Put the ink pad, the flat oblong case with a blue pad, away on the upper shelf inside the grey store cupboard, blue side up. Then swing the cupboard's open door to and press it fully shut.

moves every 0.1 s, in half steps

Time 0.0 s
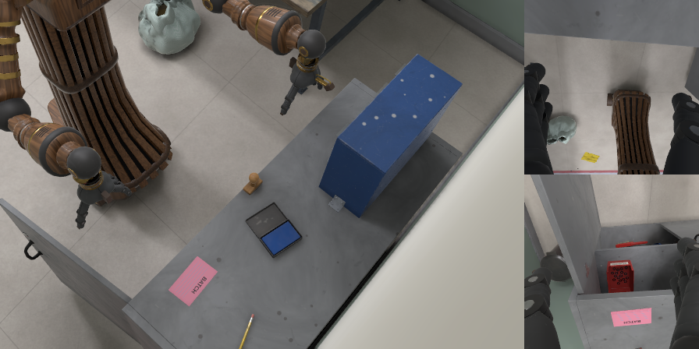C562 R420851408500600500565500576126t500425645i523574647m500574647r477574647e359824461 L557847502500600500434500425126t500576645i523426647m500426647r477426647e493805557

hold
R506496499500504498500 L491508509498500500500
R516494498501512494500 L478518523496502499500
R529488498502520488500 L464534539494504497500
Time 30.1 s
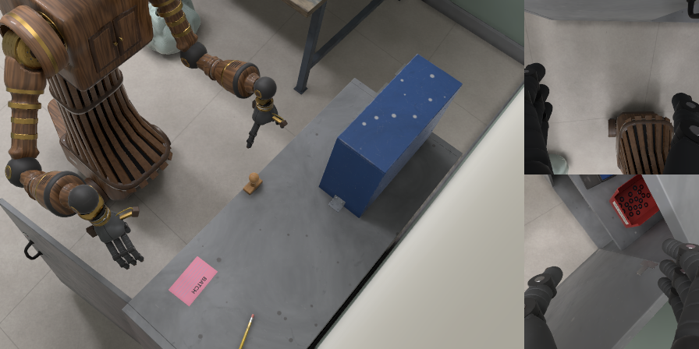C562 R433887392539590482531469410103t500437645i523558647m500558647r477559647e352879446 L536934522506599488429496429126t500576645i523426647m500426647r477426647e471903582

R424478453500468516500t500503500i500496500m500496500r500496500
R420480452498466514500t500503500i500496500m500496500r500496500
R418482454498466512500t500504500i500496500m500496500r500496500
R415484456498466512500i500495500m500496500r500496500
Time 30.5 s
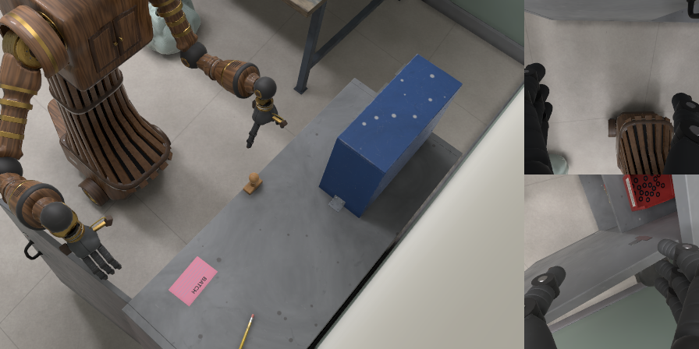C562 R416882382532594490556473422096t500441646i523554647m500554647r477555647e343868440 L536934522506599488429496429126t500576645i523426647m500426647r477426647e471903582

R413494457496466512500t500504500i500495500m500496500r500496500
R413506457496466512500t500504500i500495500m500495500r500496500
R415526460497468510500t500504500i500495500m500495500r500495500
R424548465497470508500t500504500i500495500m500495500r500495500
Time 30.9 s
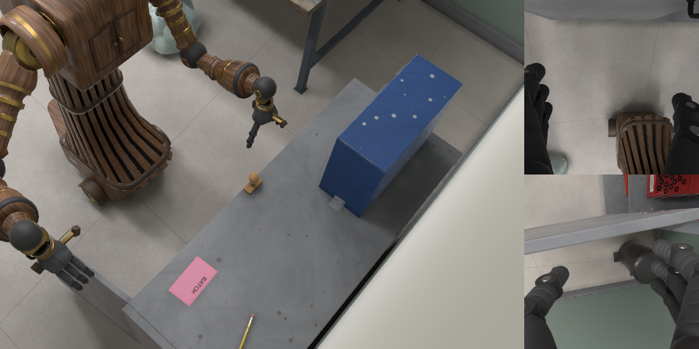C562 R397884372527596496576476439087t500445645i523548647m500549647r477550647e334860438 L536934522506599488429496429126t500576645i523426647m500426647r477426647e471903582

R452574479497480506500t500504500i500495500m500495500r500495500
R483592493t500504500i500495500m500495500r500495500
R503588507t500505500i500495500m500495500r500495500
R510570518t500505500i500495500m500495500r500495500
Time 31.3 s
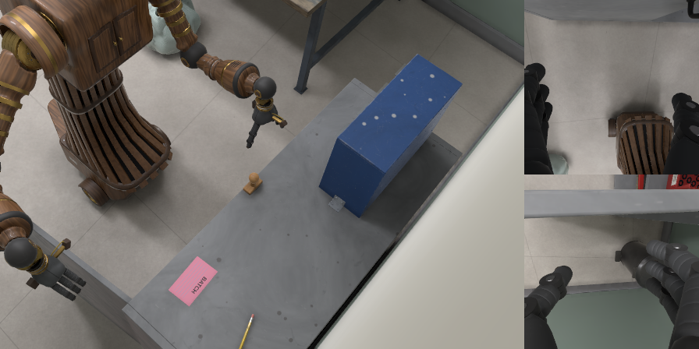C562 R391902370525597497582478447078t500448645i523543647m500543647r477544647e330864441 L536934522506599488429496429126t500576645i523426647m500426647r477426647e471903582

R516540531500504500500t500505500i500495500m500495500r500495500
R519514539500508500500t500505500i500495500m500495500r500495500
R518502547502514498500t500505500i500495500m500495500r500495500
R517500553505520497500i500495500m500495500r500495500
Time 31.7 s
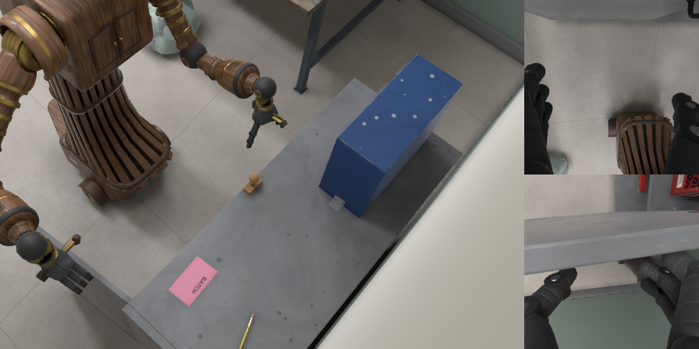C562 R394908377525597496578478441067t500454645i523540647m500538647r477539647e326866445 L536934522506599488429496429126t500576645i523426647m500426647r477426647e471903582

R525502566509522495500t500504500i500495500m500495500r500495500
R530500573509524495500t500504500i500495500m500495500r500495500
R536500572507526495500t500504500i500495500m500495500r500495500
R541502568507528493500t500504500i500495500m500495500r500495500
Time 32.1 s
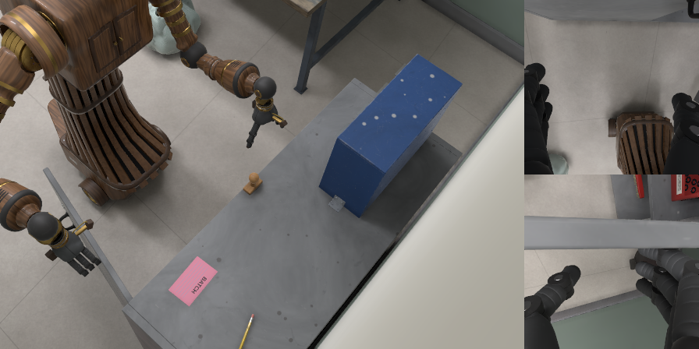C562 R400908392527596496564479427058t500458645i523535647m500533647r477534647e318864448 L536934522506599488429496429126t500576645i523426647m500426647r477426647e471903582

R547504563507528491500t500505500i500495500m500495500r500495500
R554504562507526493500i500495500m500495500r500495500
R560502559505526493500t500505500i500494500m500495500r500495500
R567502556503528490500t500505500i500494500m500495500r500495500
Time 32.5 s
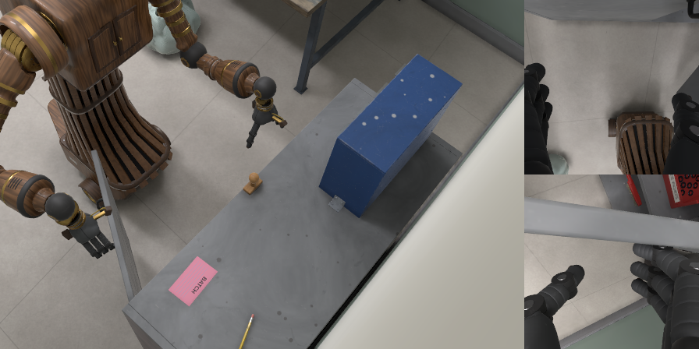C562 R412909406531595494546479414048t500462645i523529647m500527647r477528647e321872452 L536934522506599488429496429126t500576645i523426647m500426647r477426647e471903582

R572502549501528490500t500505500i500494500m500495500r500494500
R577502543501528490500t500506500i500494500m500495500r500495500
R581502538501528490500t500506500i500494500m500495500r500495500
R586504533499528492500t500506500i500494500m500495500r500494500
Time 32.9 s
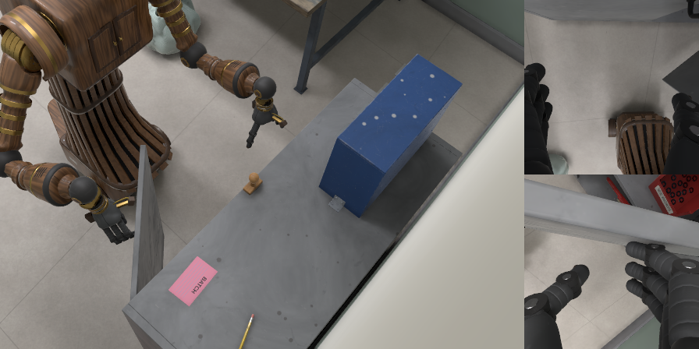C562 R428910415537592488525478406037t500467646i523522647m500521647r477522647e338890461 L536934522506599488429496429126t500576645i523426647m500426647r477426647e471903582

R591504527499528492500t500506500i500494500m500495500r500495500
R594502522497528490500t500507500i500494500m500495500r500494500
R595502512495528491500t500506500i500494500m500495500r500494500
R596502504495528491500t500507500i500494500m500495500r500494500
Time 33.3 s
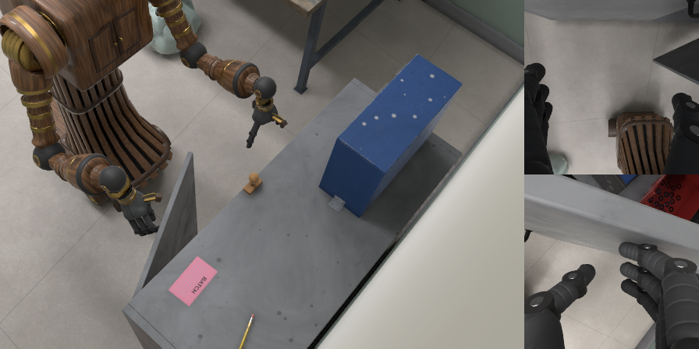C562 R448911420539589478502475403024t500474646i523516647m500516647r477516647e366903475 L536934522506599488429496429126t500576645i523426647m500426647r477426647e471903582

R597502498495526491500t500507500i500494500m500494500r500494500
R592502491493524493500t500507500i500494500m500494500r500494500
R583502488493524495500t500507500i500494500m500494500r500494500
R573502484495522495500t500507500i500494500m500494500r500494500
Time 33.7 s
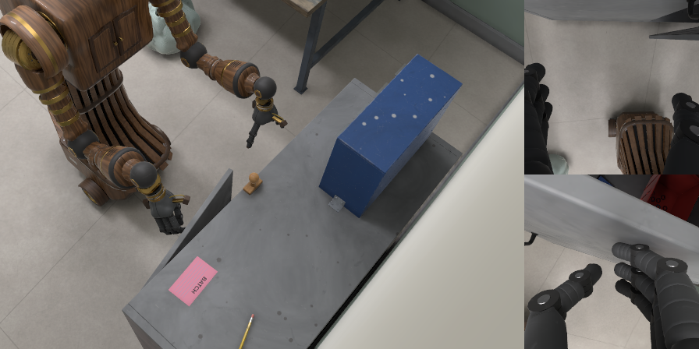C562 R469911418539586468482473405011t500481646i523509647m500510647r477509647e389902486 L537934522506599488429496429126t500576645i523426647m500426647r477426647e471903582

R561502482495516495500t500507500m500494500r500495500
R549500483494512497500t500507499
R533500484496508497500t500507499
R520500491498504498500t500506499
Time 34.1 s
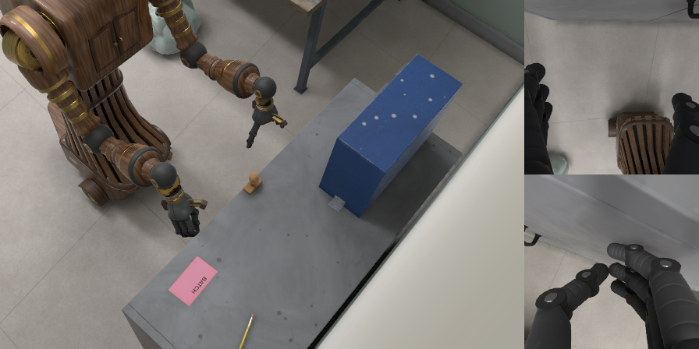C562 R480911415537585462473471408000t500488645i523505647m500505647r477505647e400898488 L536934522506599488429496429126t500576645i523426647m500426647r477426647e471903582

R509500495498502500500t500506500i500499500
Rt500503499i500499500m500497499r500498499
R504498499t500503498
Rt500503498m500497498
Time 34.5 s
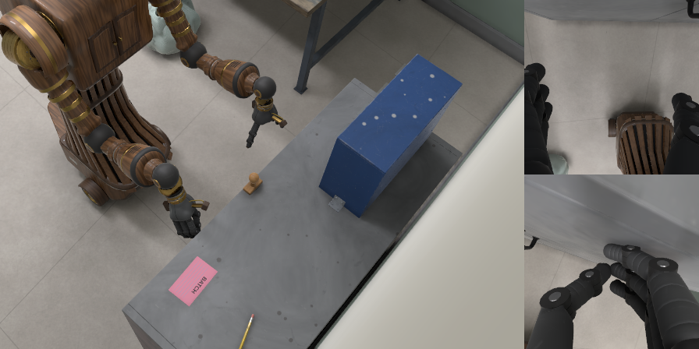C562 R481911414536584461472470409000t500491645i523501646m500505648r477503646e400898488 L536934522506599488429496429126t500576645i523426647m500426647r477426647e471903582

hold
R500498500
R483498508
R461500517
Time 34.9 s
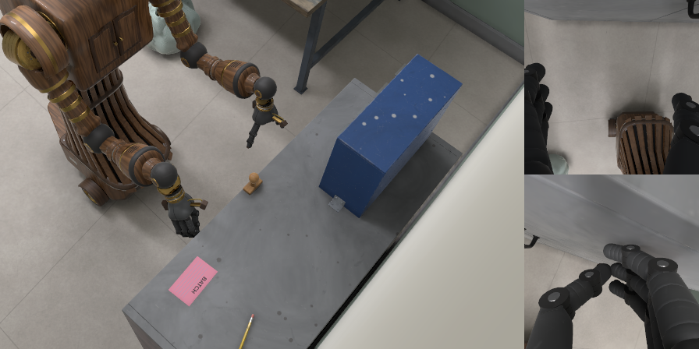C562 R478911415537584461472470409000t500491645i523502646m500506647r477503646e399899489 L537934522506599488429496429126t500576645i523426647m500426647r477426647e471903582

R435502529i500501500
R416500534
R412500538
R416500536
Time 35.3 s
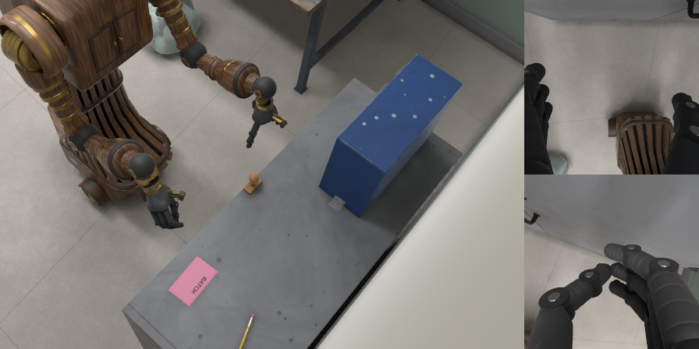C562 R461911423537584460472470409000t500491645i523502646m500506647r477503646e386906493 L536934522506599488429496429126t500576645i523426647m500426647r477426647e471903582

R431500531t500503499
R450500521
R474500510
hold
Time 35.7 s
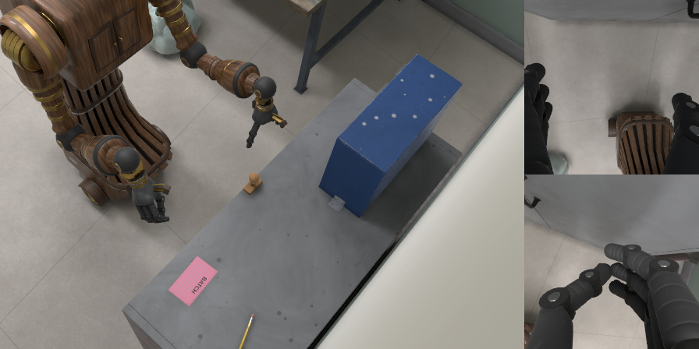C562 R452911426537584460472470409000t500491645i523502646m500506647r477503646e375909495 L536934522506599488429496429126t500576645i523426647m500426647r477426647e471903582

hold
hold
Rt500502499i500501500m500497499r500501500
Rt500487505i500517505m500513504r500516505
Rt500456507i500547507m500538506r500547507
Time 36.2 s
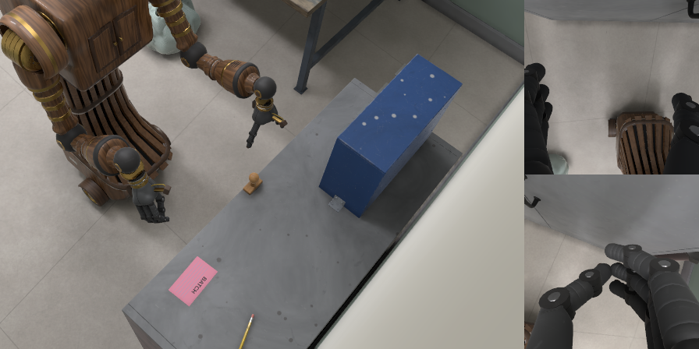C562 R452911426537584461472470409000t500490645i523505647m500507648r477505647e375909495 L536934522506599488429496429126t500576645i523426647m500426647r477426647e471903582

Rt500441503i500556504m500561501r500563502
Rt500447497i500556496m500555496r500551497
Rt500465493m500536493r500534493
Rt500478493i500520494m500518495r500517495
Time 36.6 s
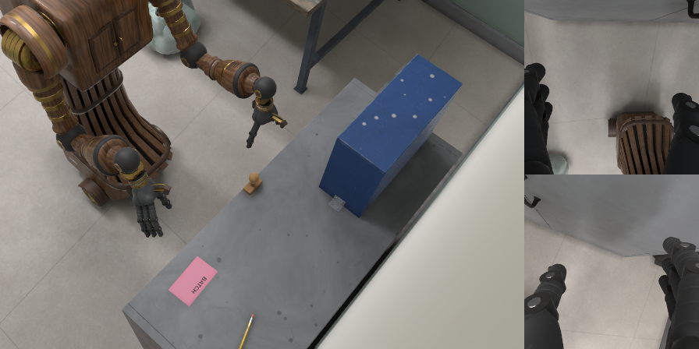C562 R452911426537584461472470409113t500436649i523566649m500566649r477565650e375909495 L536934522506599488429496429126t500576645i523426647m500426647r477426647e471903582

Rt500489496i500508497r500509497
hold
hold
hold
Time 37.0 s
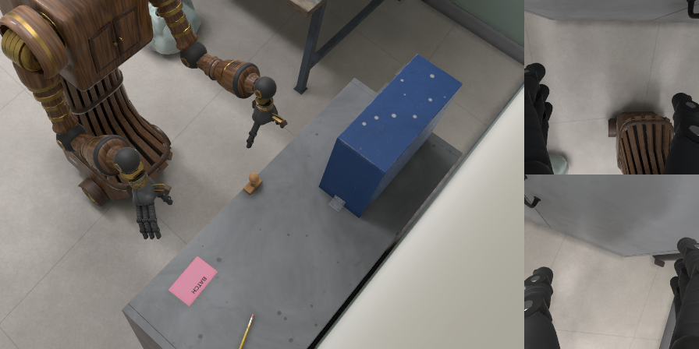C562 R452911426537584461472470409126t500426645i523574647m500575647r477574647e375909495 L536934522506599488429496429126t500576645i523426647m500426647r477426647e471903582

hold
hold
hold
hold
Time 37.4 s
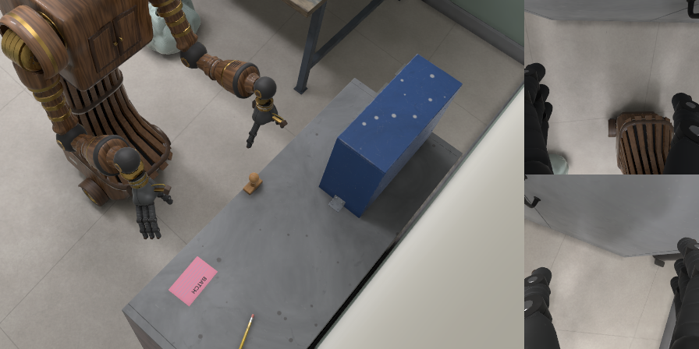C562 R452911426537584461472470409126t500425645i523574647m500575647r477574647e375909495 L536934522506599488429496429126t500576645i523426647m500426647r477426647e471903582

hold
hold
hold
hold
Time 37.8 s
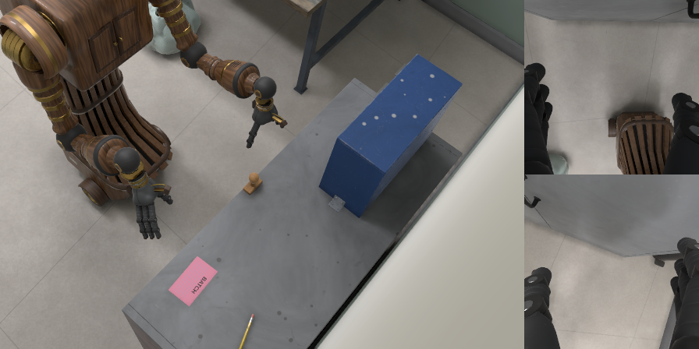C562 R452911426537584461472470409126t500424645i523574647m500575647r477574647e375909495 L536934522506599488429496429126t500576645i523426647m500426647r477426647e471903582

done
